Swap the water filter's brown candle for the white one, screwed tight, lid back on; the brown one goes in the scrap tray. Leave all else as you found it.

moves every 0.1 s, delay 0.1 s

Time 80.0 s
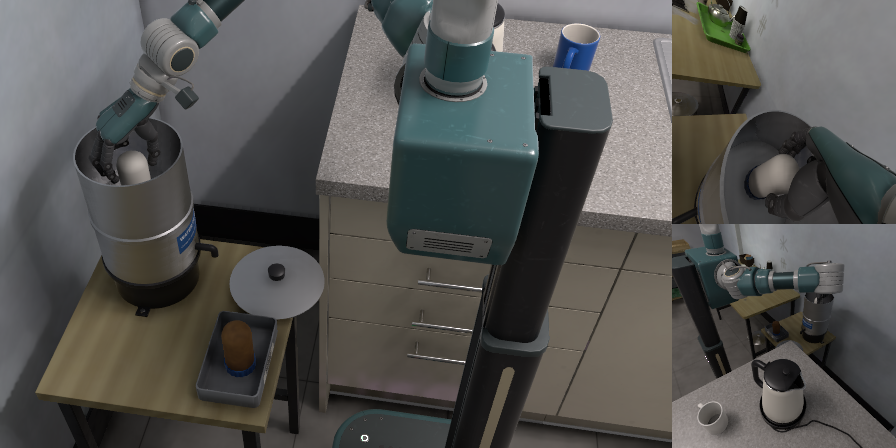C547 R414726494500600500425501434055t515512624i524582626m507582625r490540566l479539560e495649553

R501500499500464500500
R501500497500458500500
R501500497500450500500
R501499498500444500500
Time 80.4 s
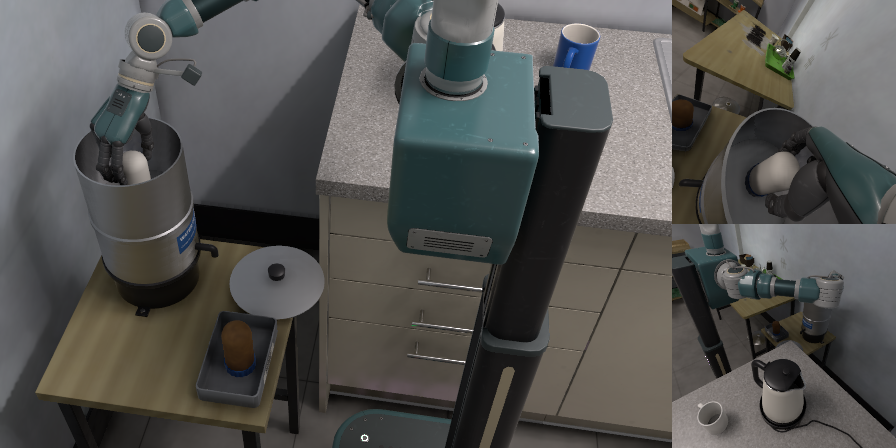C547 R414726494501600500465500406055t515512624i524582626m507582625r490540566l479539560e489659549

R502499498500441500500e459512465
R502499497501440501500
R502499497501440501500e460500455
R502500498501440500500e461495451
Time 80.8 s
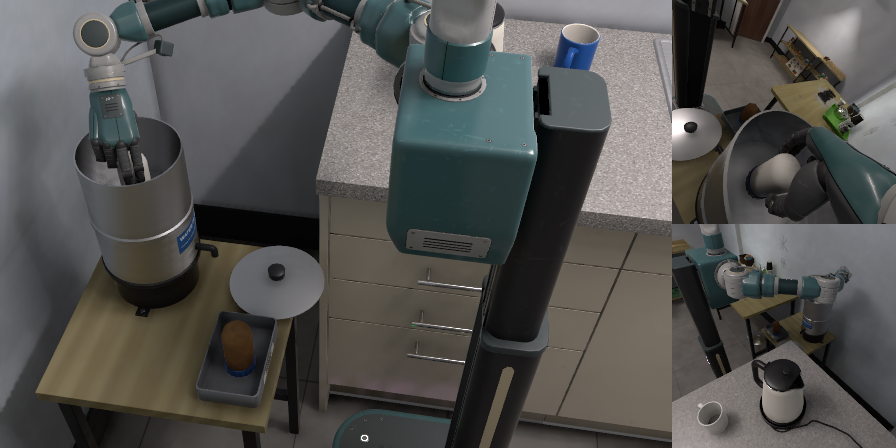C547 R414726494499600499547500412055t515512624i524582626m507582625r490540566l479539560e473662534

R501499499502440500500
R501499500502441500500
R501498500502447500500e484493469
R501499500502456501500
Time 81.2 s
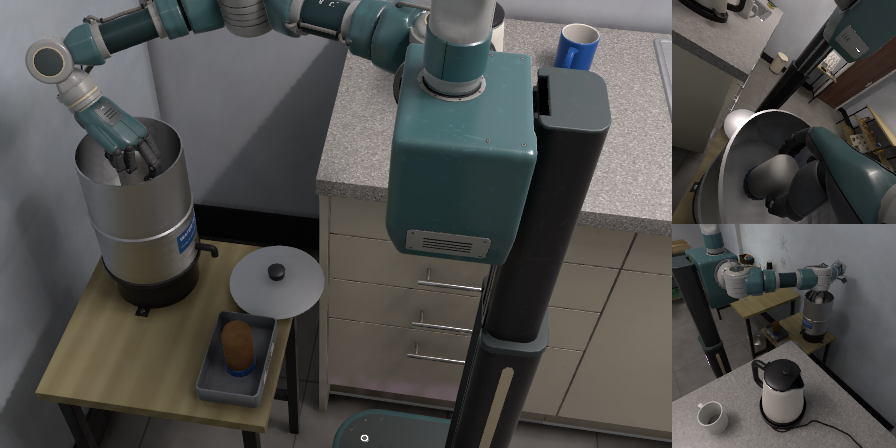C547 R414726494500600498597499477055t515512624i524582626m507582625r490540566l479539560e463660519

R501499500502472501500
R501499500
R500499500501498500500
hold
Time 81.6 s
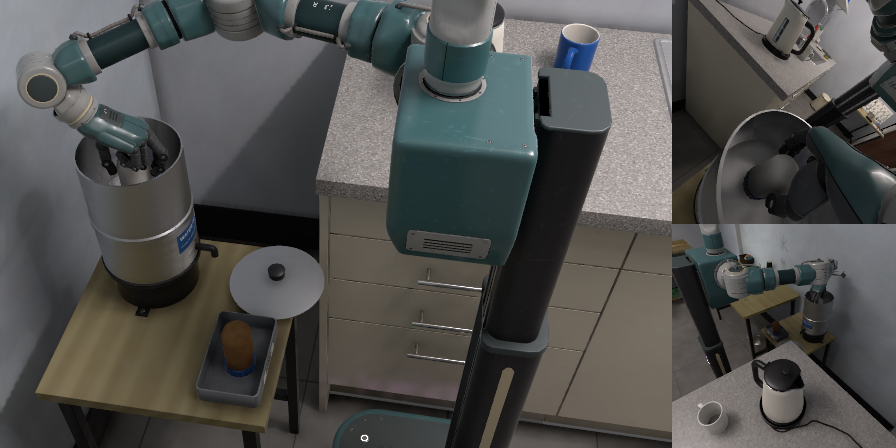C547 R414726494500600499600500510055t515512624i524582626m507582625r490540566l479539560e461659517

hold
Rt500502500i500498500m500499500
Rt500507500i500493500m500493500
Rt500507500i500492500m500492500
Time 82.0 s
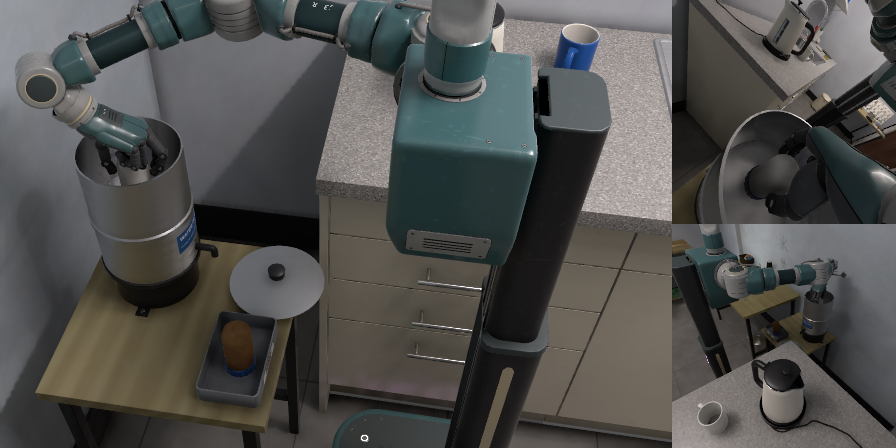C547 R413726494500600500600500510051t515513624i524579626m507580625r490540566l479539560e461659516

Rt500509499i500497499m500497499r500500499l500500499
Rt502523496i499493499m499493498r500501498l500500498
Rt503538488i498484496m499486495r500500497l501500497
R503499499500501500500t504542485i498481495m499483494r500500497
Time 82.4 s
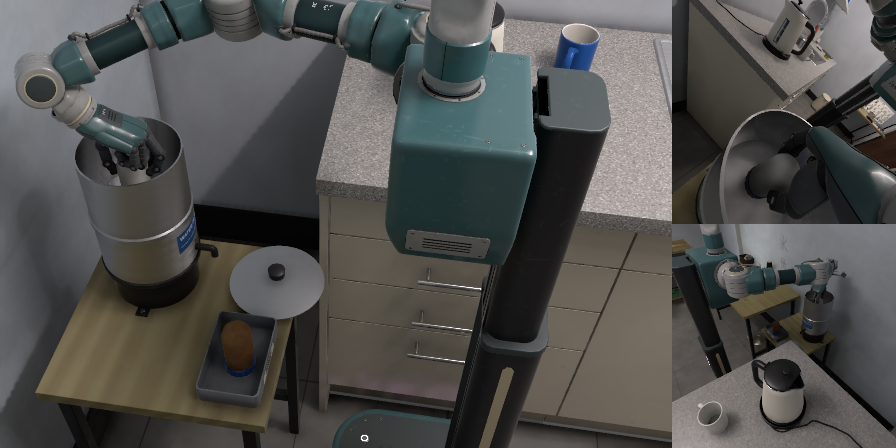C547 R413726494500600500600500510043t515517624i524576625m506576624r490540564l479539558e461659516

R503499499500513500500t505545483i498477494m500479493r500500497l501501498
R503499499500528500500i498477494r500500497l501500498
R503499499500544500500r500500497l500500498e508505515
R503500500500554500500t505544483l500500498
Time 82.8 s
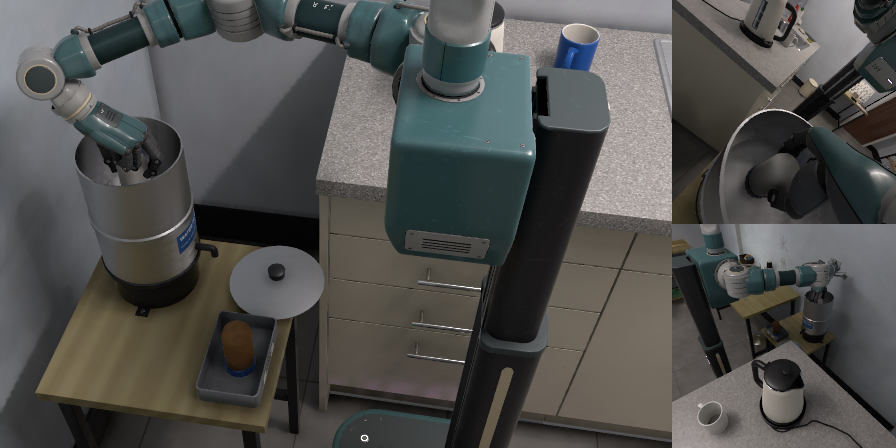C547 R413726494500600500597500474042t515517624i524575625m506575624r490540560l479540555e463660520

R503500500499560500500t505542485i497479495m499482494r500501497l500500498
R502500500499561500500t505540486i497480495l500501498e531503543
R502500500499562500500t505539487i497481496m500483495l500501498
R502500500500562500500t506537488i498482496m500484495r500501499e538498543
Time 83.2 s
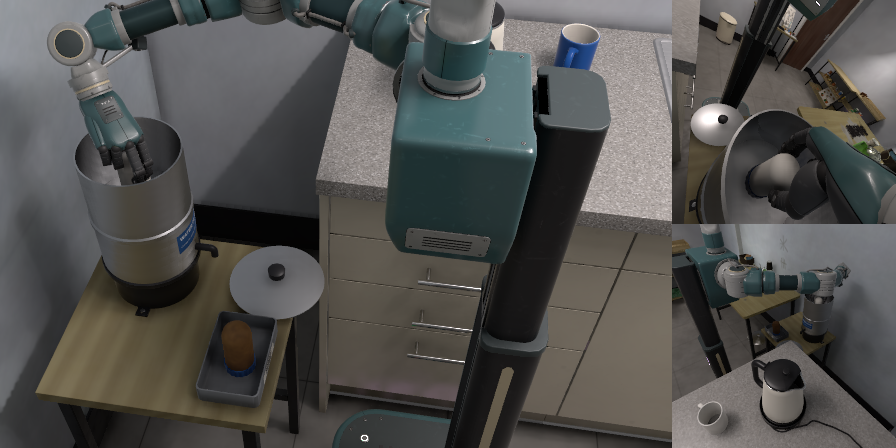C547 R413726494500600501534501406042t513518624i524575625m506575625r490541557l479541552e475661537

R501499500499561500500l500501499
R501499500499561500500t506535489m500484495r499501499e540488534
R501499500499555501500r499501499
R501499500499547501500e523477515
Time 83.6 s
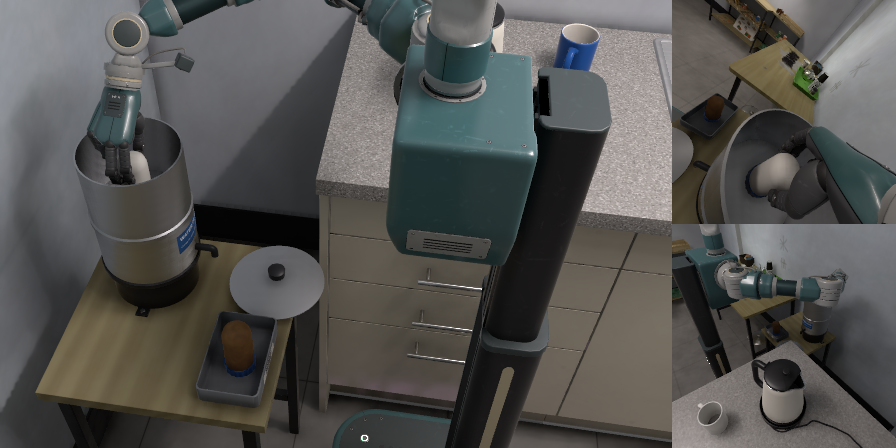C547 R413726494500600501462501407043t515518624i524576625m506575625r490542556l478542551e491656550

R501499499499540501500t505536489m500483495r500501499
R501499499499534501500t504537488i497480495
R502499499499530500500
R502499498500528500500e501485499
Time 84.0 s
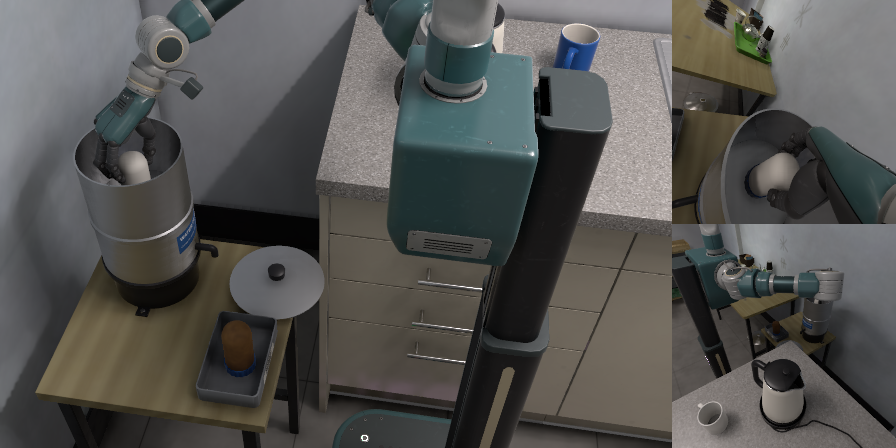C547 R414726494500600500422500438043t515518624i524576625m506575625r490543556l478542551e495646552

R502499498500528500500
R502499498500529500500t504538487i498479495m499482494
R502499498500532500500
R501499498500536500500
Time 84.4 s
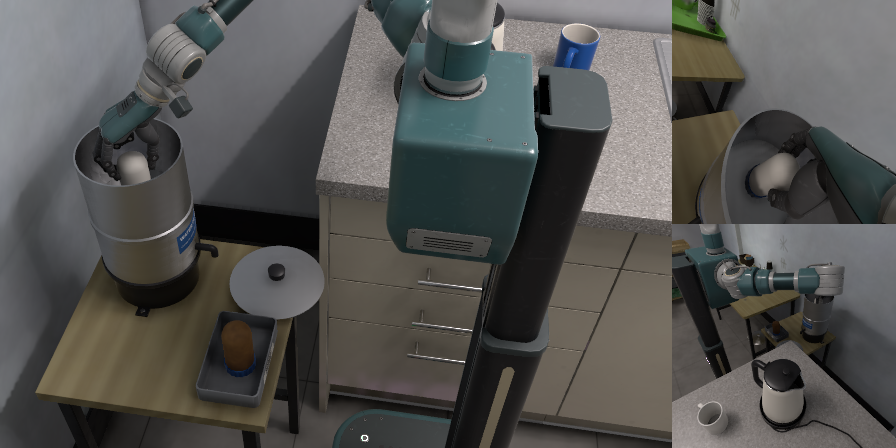C547 R414726494501600500403501475042t515518624i524576625m505575625r490543556l478542551e494645552

R501499498500543500500
R501499498500550500500e474507482
R501499498500556500500
R501500499500559500500e463505469
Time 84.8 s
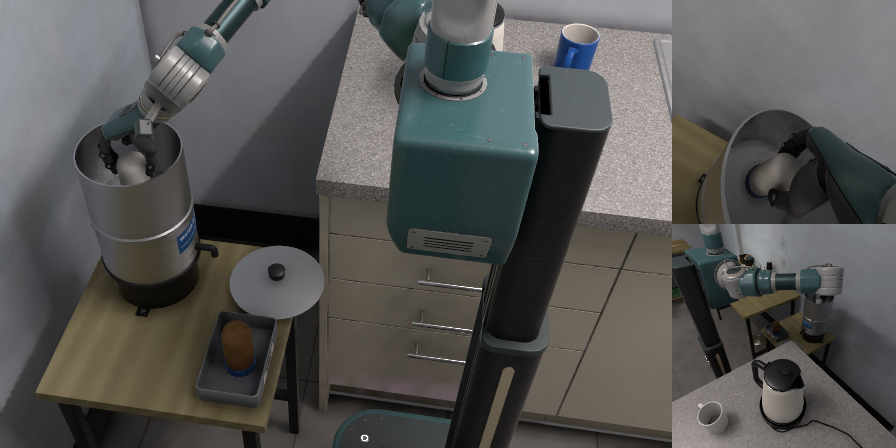C547 R414726494500600500410500543042t515518624i524576625m505575625r490543556l478542551e485648545

R500500499500561500500
R501500499500561500500e465509463
R501500499500555499500
R501500499500546499500
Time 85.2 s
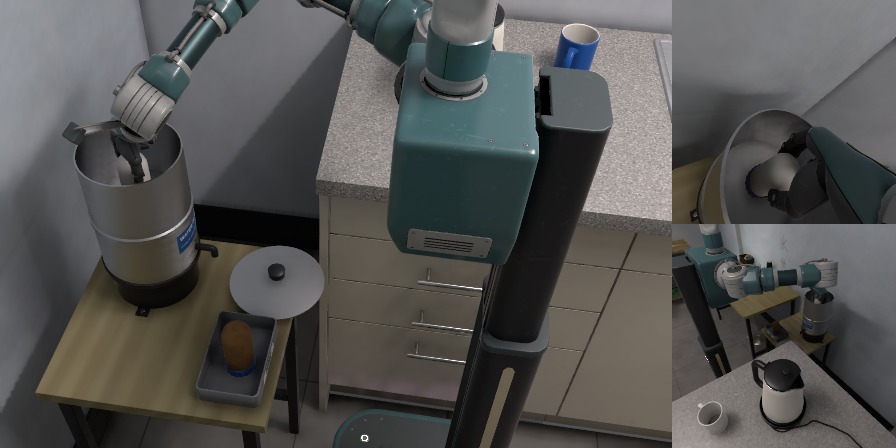C547 R413726494499600500471500596042t515518624i524576625m505575625r490543556l478542551e471652531

R502500499500530499500
R502500499500513499500
hold
R502499499500501500500
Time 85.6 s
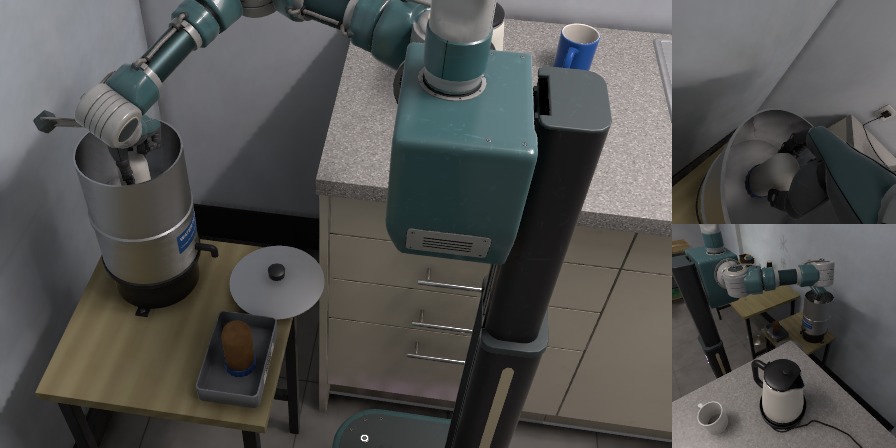C547 R413726494500600500497500600042t515518624i524576625m505575625r490543556l478542551e468655527

hold
hold
R501500499500499500500t503534490i498482496m501485496
R501500499500498500500t501516497i499492498m500493498
R501499499500498500500t500499500i500501500m499500500
